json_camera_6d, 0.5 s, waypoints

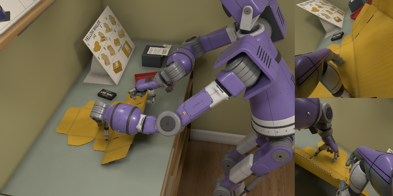R -29 17 1562, -19 75 64, -96 -27 3, 27, tips 15 18 106, 16 77 107, 6 44 75, -10 40 66. L -187 142 1601, 2 79 62, 18 61 -77, 93, tips 13 4 124, 24 -102 125, 4 -105 125, -10 -40 66. Base. Camera 1921, -4 -79 -61
{"right": {"position": [-0.029, 0.017, 1.562], "rotation": [-0.199, 0.605, -0.771, -0.961, -0.275, 0.033], "gripper": 0.027, "thumb": [0.015, 0.018, 0.106], "index": [0.016, 0.077, 0.107], "middle": [0.006, 0.044, 0.075], "ring": [-0.010, 0.040, 0.066]}, "left": {"position": [-0.187, 0.142, 1.601], "rotation": [0.983, -0.126, 0.135, 0.184, 0.606, -0.774], "gripper": 0.093, "thumb": [0.013, 0.004, 0.124], "index": [0.024, -0.102, 0.125], "middle": [0.004, -0.105, 0.125], "ring": [-0.010, -0.040, 0.066]}, "base": [0.000, 0.000, 0.000]}

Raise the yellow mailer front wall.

{"right": {"position": [0.009, 0.062, 1.587], "rotation": [-0.203, 0.605, -0.770, -0.943, -0.332, -0.013], "gripper": 0.027, "thumb": [0.018, 0.019, 0.106], "index": [0.015, 0.077, 0.107], "middle": [0.006, 0.044, 0.075], "ring": [-0.010, 0.040, 0.066]}, "left": {"position": [-0.181, 0.155, 1.609], "rotation": [0.983, -0.140, 0.118, 0.178, 0.581, -0.794], "gripper": 0.092, "thumb": [0.021, 0.005, 0.124], "index": [0.023, -0.102, 0.125], "middle": [0.009, -0.102, 0.127], "ring": [-0.010, -0.040, 0.066]}, "base": [0.000, 0.000, 0.000]}
